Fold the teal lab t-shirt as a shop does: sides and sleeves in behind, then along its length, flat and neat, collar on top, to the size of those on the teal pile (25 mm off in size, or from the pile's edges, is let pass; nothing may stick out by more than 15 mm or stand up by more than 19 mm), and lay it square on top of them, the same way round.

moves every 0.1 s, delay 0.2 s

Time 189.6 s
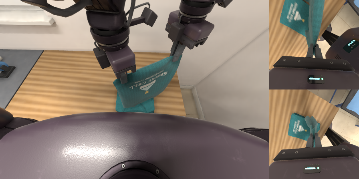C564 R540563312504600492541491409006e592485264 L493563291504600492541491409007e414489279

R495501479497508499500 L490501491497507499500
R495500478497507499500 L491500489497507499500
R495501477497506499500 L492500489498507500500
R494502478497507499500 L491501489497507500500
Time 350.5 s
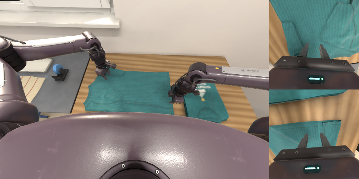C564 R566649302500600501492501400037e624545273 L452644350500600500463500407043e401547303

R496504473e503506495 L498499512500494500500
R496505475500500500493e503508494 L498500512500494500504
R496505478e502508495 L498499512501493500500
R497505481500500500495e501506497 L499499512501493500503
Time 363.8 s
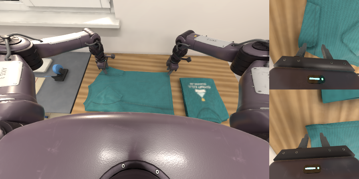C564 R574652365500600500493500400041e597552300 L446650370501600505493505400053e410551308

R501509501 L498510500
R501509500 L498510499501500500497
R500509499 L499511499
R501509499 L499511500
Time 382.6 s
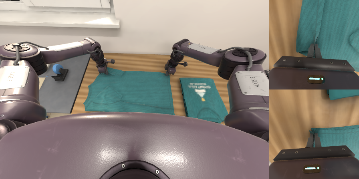C564 R575664366500600500492500400004e593559302 L444660369501600507495507400003e410557307

R501496497500500499495 L499489489498497500500e497492498
R500496497 L499490488498497500500
R500495498 L499491487498497500500
R500495497 L499491487498497500500
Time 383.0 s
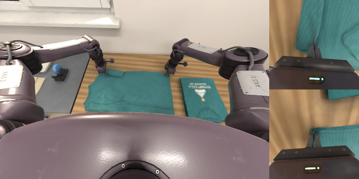C564 R574663365500600500492500400004e593558301 L443656365500600505499505400003e407554306

R500494497 L499492486498497500500
R500494497 L499493486498496500500
R500494496499500500500 L498494485498496500500
R499493495 L498494485499495500500
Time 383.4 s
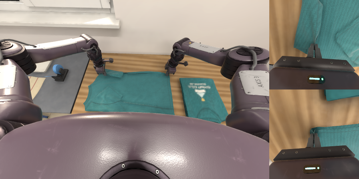C564 R574662365501600500492500400003e595557301 L443653360500600502504502400003e404552304

R499491493 L498494485499495500500
R500490490499500500500 L498495484500495500500
R499490488 L499495483500494500500
R498489487499500500500 L498496482500494500500
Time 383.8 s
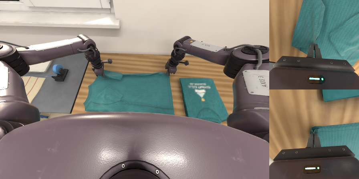C564 R574659363501600499493499400003e597556300 L442651354500600500511500401003e400552301

R499489485498500500500 L498496482500494500500
R499490483 L498496482499494500500
R498491483499500501500 L498497482499494500500
R499493483498500501500 L498498482500495500500
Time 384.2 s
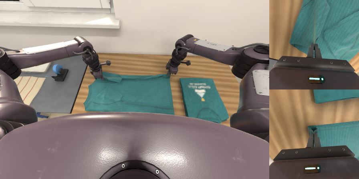C564 R574654358501600497492497400003e601553298 L441649347500600501520501402003e394551296

R499495483 L498498481500495500500
R498497483499500500500 L498499482500494500500
R499499481498500500500 L498501483500494500500
R499500480497500500500 L498503482500495500500
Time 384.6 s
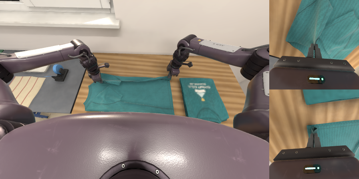C564 R573651351500600495493495400003e606552295 L440648339500600500528500404003e390552292

R499501479 L498504482500495500500e495498494
R498502479498500500500 L499505482500494500500e496499495
R498503478 L498506483500494500500
R498503478498500500500e505500495 L498508482500495500500
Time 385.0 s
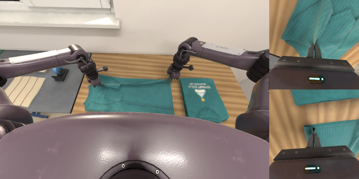C564 R572651343500600493493493401003e610552291 L439649332500600500536500407003e387551288

R498504479497500500500e504500495 L498509484500495500500
R498504480e503501497 L499509484500495500500
R499505481498500501500 L499508486500495500500
R499505484498500501500 L500507487500496500500
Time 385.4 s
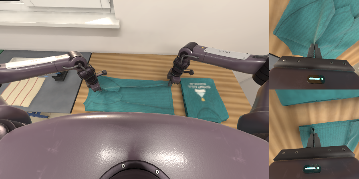C564 R571652335500599490493490401003e612552289 L438652326500600500543500410003e384552285

R499507485497500500500 L499508488
R499508486497500500500 L499508489500499500500
R499508488 L500507491
R500508490499500500500 L500506492500499500500
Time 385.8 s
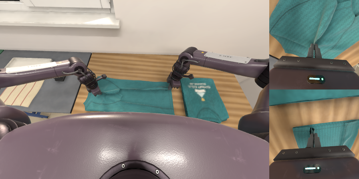C564 R570656327499599486493486401003e614553287 L438656320499600500549500413003e383554282

R500507491498500500500 L500505494
R500506493 L500504495500499500500
R499504495 L499503496
R499502497 L500502497500499500500
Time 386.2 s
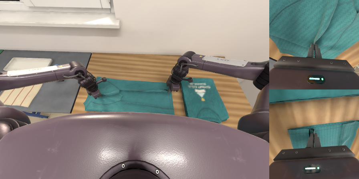C564 R570659322499599483493483402003e614555286 L438659316500600500550500413003e383555281

R500501498 L500501498
R501500499499500500500
hold
R500500499
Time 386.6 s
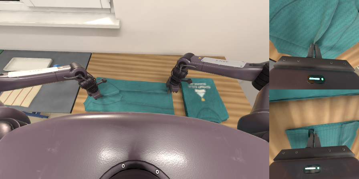C564 R570661321499599483493483402003e614556286 L437661316500600500551500414003e382556281

hold
hold
R500498498 L501498498
L501496497500501500500
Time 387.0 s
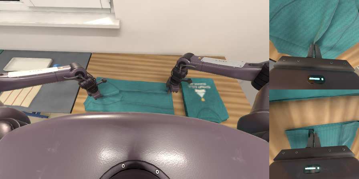C564 R570661321499598482493482402003e614556286 L437661315500600500551500414003e382556281

R500497497 L501495496
R499497495 L502494495500501500500
R499497495 L503494494500502500500
R500497496 L503494494500502500500
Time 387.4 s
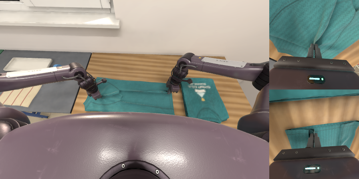C564 R570660320499598482493482402003e614555286 L438659314500600500550500414003e382555280

R500497496 L502496494500502500500
R500498495501501501500 L502497494
R500499495 L503498493500502500500
R500500495500500500500 L503499493
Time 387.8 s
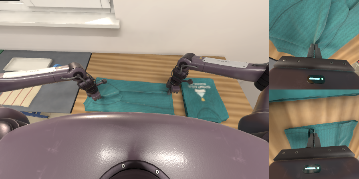C564 R569659319499598483493483402003e615555285 L439657312500600500548500412003e382555280

R499500495 L502500494500502500500
R500500495 L502501494
R500501495 L503503493500502500500
R500502495 L503504493500502500500
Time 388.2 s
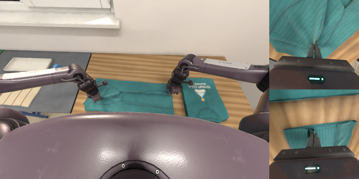C564 R569659317499599483493483402003e616555284 L440657310500600500545500411003e381555279

R500502495 L503505494500502500500
R500502495 L502505495
R500502496 L501504496500501500500
R500502497 L501503496
